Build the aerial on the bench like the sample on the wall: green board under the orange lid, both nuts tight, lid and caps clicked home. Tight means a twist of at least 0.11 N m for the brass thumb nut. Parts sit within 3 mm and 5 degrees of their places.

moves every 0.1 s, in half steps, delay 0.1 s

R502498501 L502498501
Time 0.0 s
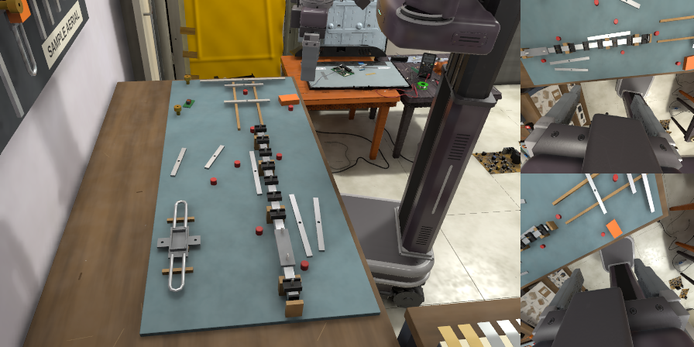C538 R536601539501600500518499598094e571488562 L528588457499600500519500598094e567477478

B499501497
B497504489
B494509478
R504498501 L504498501 B491514466
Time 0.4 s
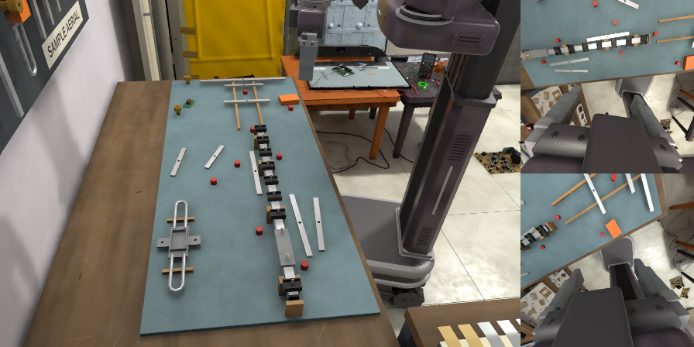C538 R537601540501600500520499598094e572488561 L527588458500600500521500598094e567477478

L504498499 B489519455
B487522446
B484526437
B483529430
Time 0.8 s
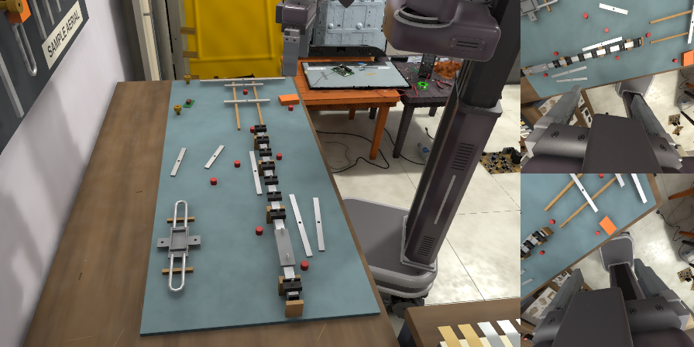C538 R541601543501600500533499594094e577488560 L520588462499600500534500594094e562477478

B482531424
B481533420
B480534418
B480535417
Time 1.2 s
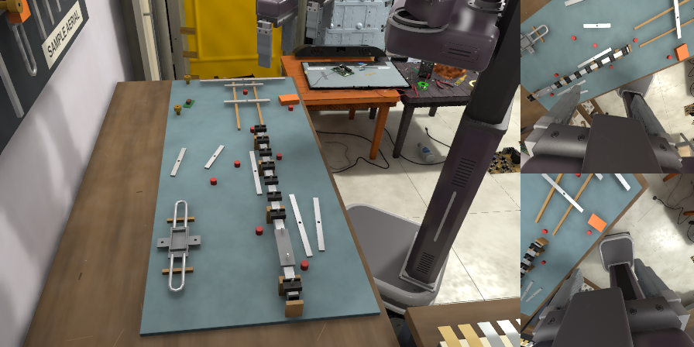C538 R548601547501600500553499585094e587488555 L510588473499600500554500584094e555477478

B480534418
B481533420
B482531425
B483528431
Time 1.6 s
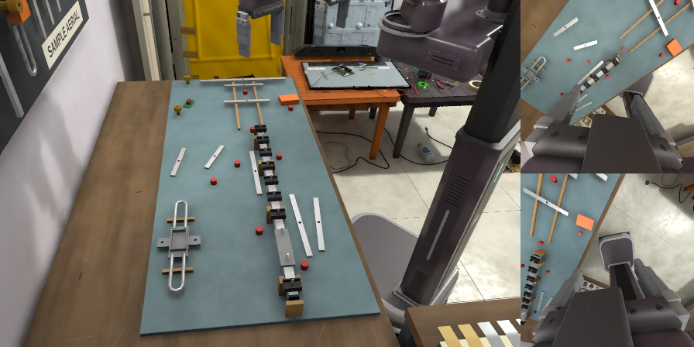C538 R556601548501600500571499570094e596488547 L502588485500600500572500569094e547477480

B485526437
B487522447
B489518457
B492513468
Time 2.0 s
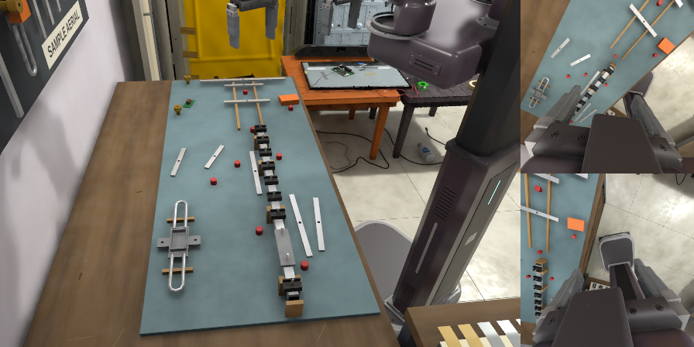C538 R562601548501600500582499557094e601488540 L498588495500600500583500556094e541477483

B495508479
B497504490
hold
hold
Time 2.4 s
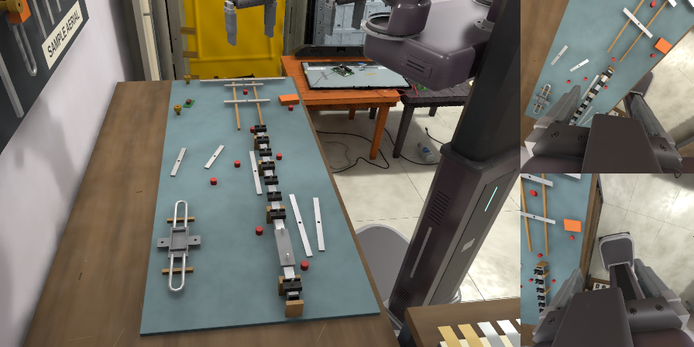C538 R564601548501600500585499553094e603488538 L497588499500600500586500552094e539477485

hold
L502514520500512500460
L502532546500526500460
L504550575500548500460
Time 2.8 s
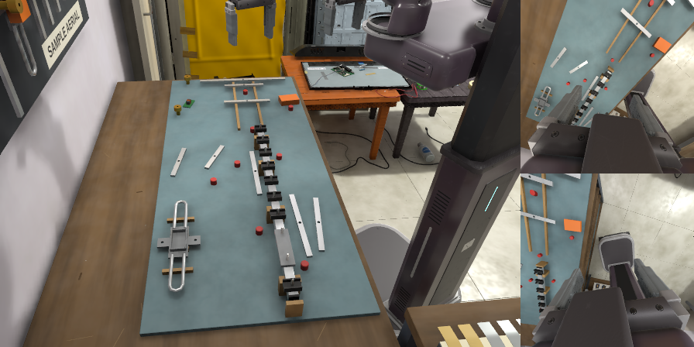C538 R564601548501600500585499553094e603488538 L497590501500600500588500547073e538478485

L504564596500566500468
L505572606503576501500
L505574606503578501500
L503574607503580501500
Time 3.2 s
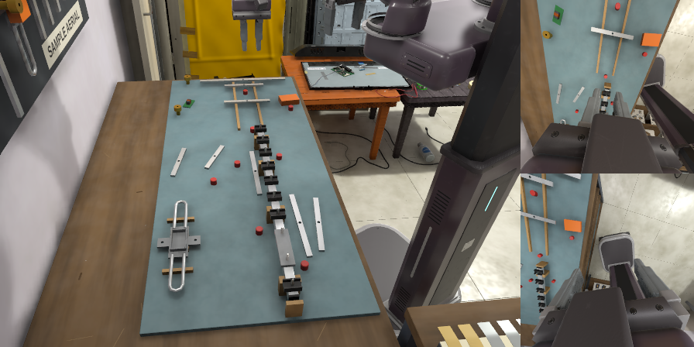C538 R564601549501600500585499553094e603488537 L497604521500600500600500502026e530487498

L503574607503578501500
L505574606503578501500
L504576609504580500500
L505574611504580500500
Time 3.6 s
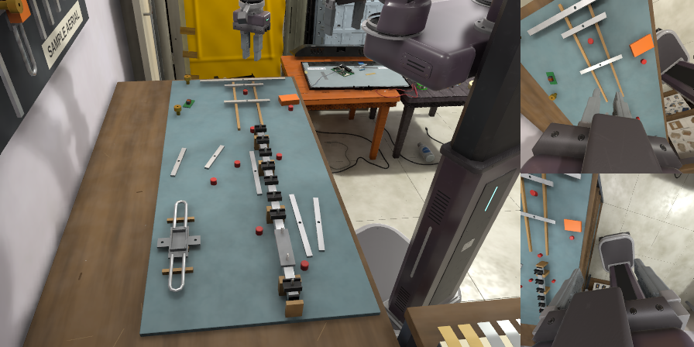C538 R564601548501600500585499553094e603488537 L498620543500600499586499449026e526503515

L504574612503580501500
L504574609503580501500
L504576609504578500500
L503574607505572502500
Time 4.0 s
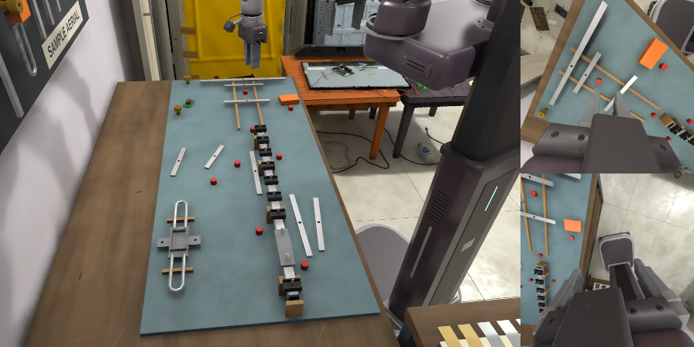C538 R564601548501600500585499553094e603488537 L498635566501600499545498411026e526523530

L502572601504562503500
L502560576504540503500
L504548550
L503526526
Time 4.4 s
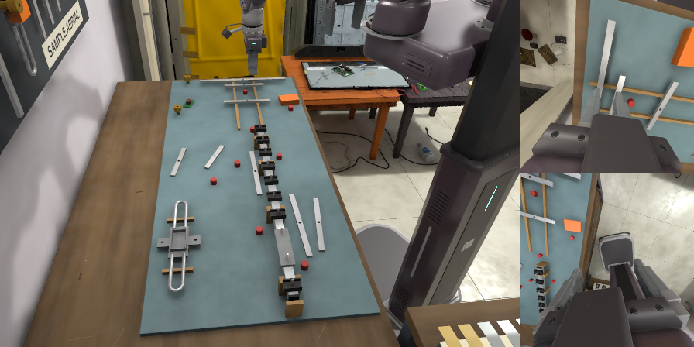C538 R564601549501600500585499553094e603488537 L499649584501600499510499400026e529548538

L500510509
hold
hold
hold
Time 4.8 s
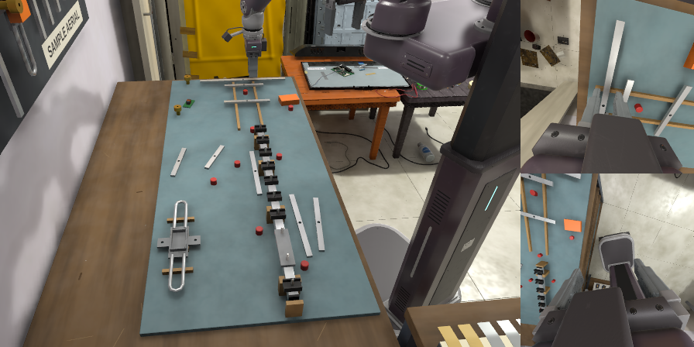C538 R564601548501600500585499553094e603488537 L499652586500600500510500400026e530555538

hold
hold
L505494497
hold
hold
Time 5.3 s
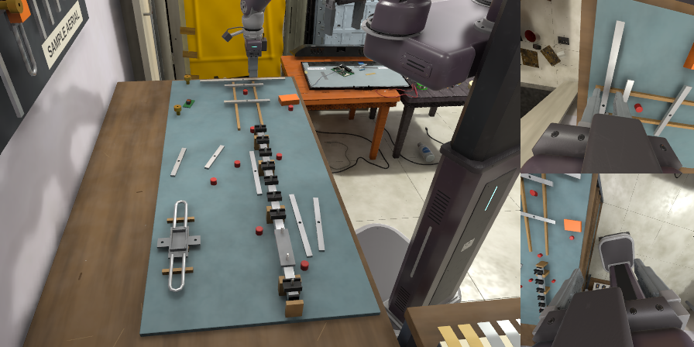C538 R564601548501600500585499553094e603488537 L499651586500600501510501400026e530555538

hold
hold
L505510502
L505520502
L505522502
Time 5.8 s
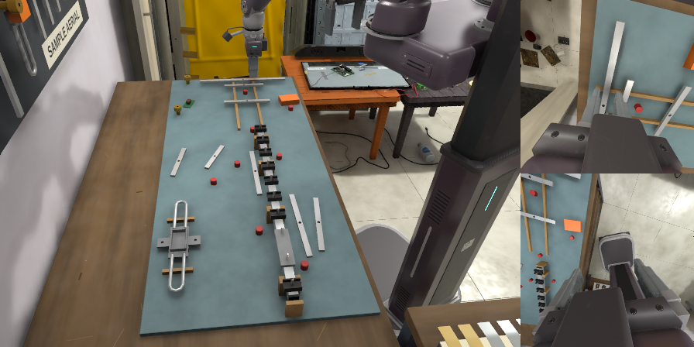C538 R564601548501600500585499553094e603488537 L499652586500600501510501400026e530555538

L503516501
L503510501
L502506499
L504504498
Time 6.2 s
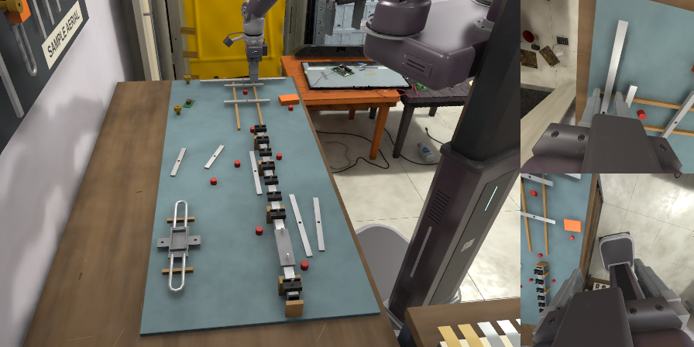C538 R564601548501600500585499553094e603488537 L499656587500600500510500400026e531561538

L504502498500500500474
hold
hold
hold
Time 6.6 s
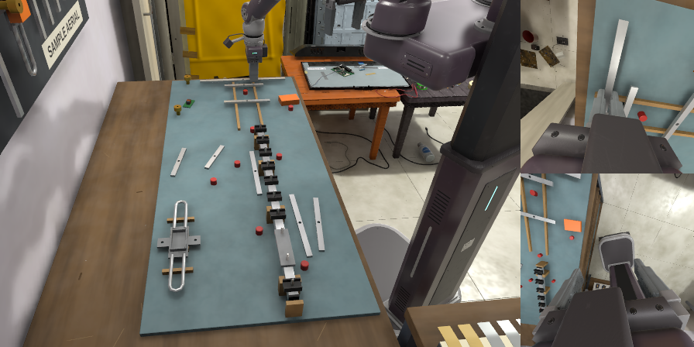C538 R564601548501600500585499553094e603488537 L499657587500600500510500400011e531562538

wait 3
L502496499
L503492496
L501480490
L503466476500494500500
L505464443498480501500
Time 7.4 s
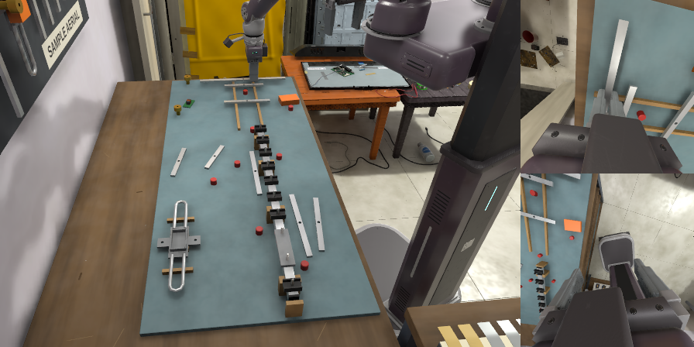C538 R564601548501600500585499553094e603488537 L499656586500600501510501400010e530559538

L507468408498464501500
L509472382500452500500
L510476372499446498500
L510478367497446499500
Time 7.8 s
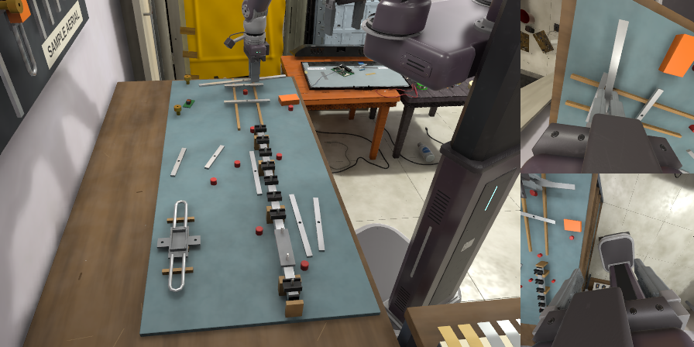C538 R564601548501600500585499553094e603488537 L500650570500600502532502405010e526539534

L510480367497446499500
L510478367497446499500
L508478368497444499500
L508480368497444499500
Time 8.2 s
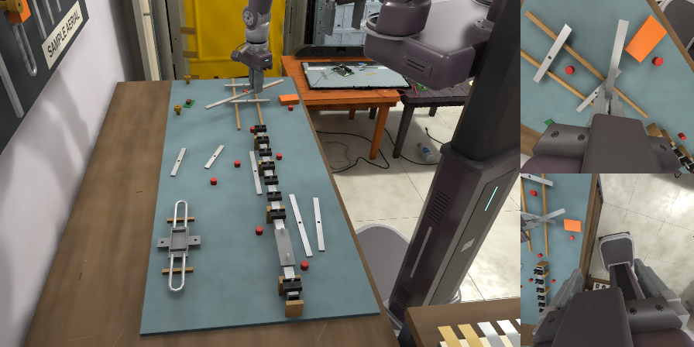C538 R564601548501600500585499553094e603488537 L501646542500600502566501424010e521525522

L509482370497446499500
L509482370497446499500
Re502500499 L509482370497444499500e464474417
Re502502499 L510486367497444499500e454478411
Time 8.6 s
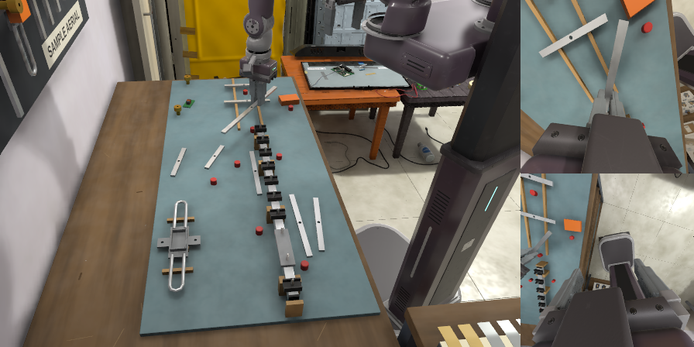C538 R564601548501600500585499553094e603488537 L502642515500600501589501455010e515517507

L508490368500444500500e457486400
Re498498501 L510494367500444500500e467494388
L511496369500444500500
L508498368498444501500
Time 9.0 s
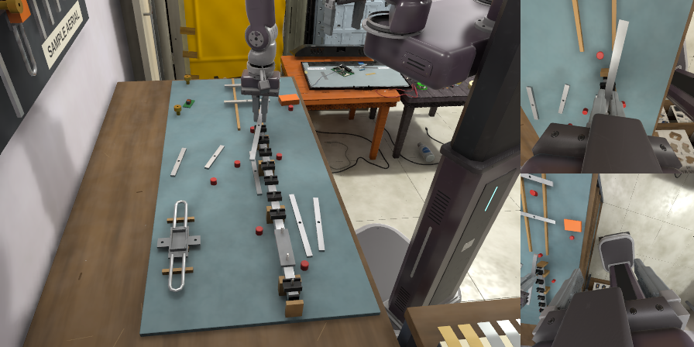C538 R564601548501600500585499553094e603488537 L503640488500600501600500494010e507514486

L507498369497444499500
L507498369497444499500
L507496369497444499500
L507498369497444499500
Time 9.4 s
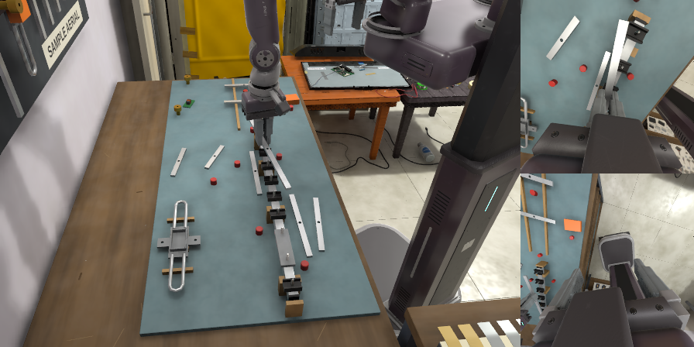C538 R564601548501600500585499553094e603488538 L505640460500600501594500533010e508514460

L504498368498444501500
L506498372498446501500
L504496373500446500500
L505498370500446500500
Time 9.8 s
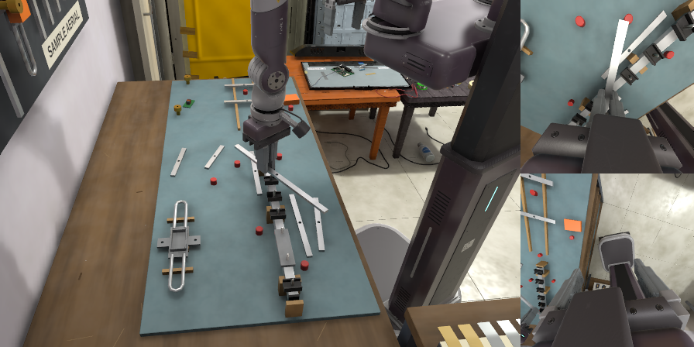C538 R564601548501600500585499553094e603488538 L506640433500600500575500567010e515514438

L506498367498446501500
Re501500497 L507500366497446499500e534520425
L508498364497444499500
L506498365497444499500
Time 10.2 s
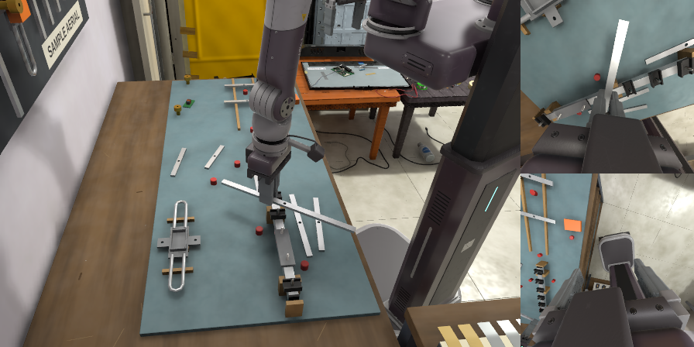C538 R564601548501600500585499553094e603488538 L507640407500600501544499590010e523517421

L506498365497444499500
L507498366497444499500
L508500371496448500500
L507506399496466500500
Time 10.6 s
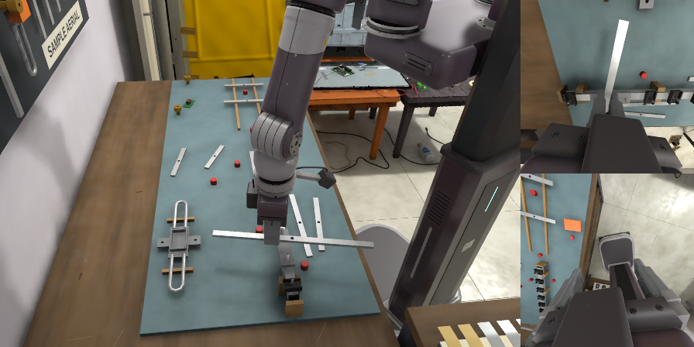C538 R564601548501600500585499553094e603488538 L508639379500600501505499600010e531525410

L504512432
L502510462
hold
hold
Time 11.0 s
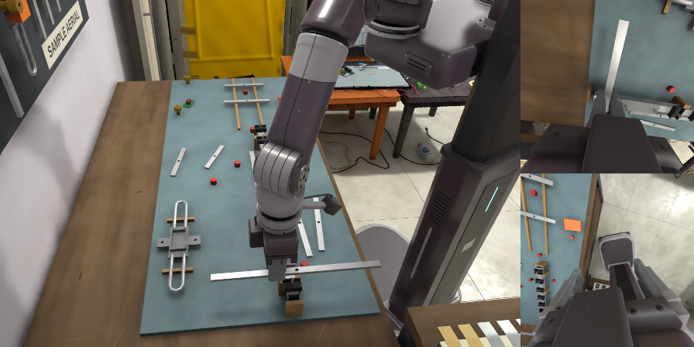C538 R564601548501600500585499553094e603488538 L508641363500600500490500600010e534534405

L501498502
hold
hold
hold
hold
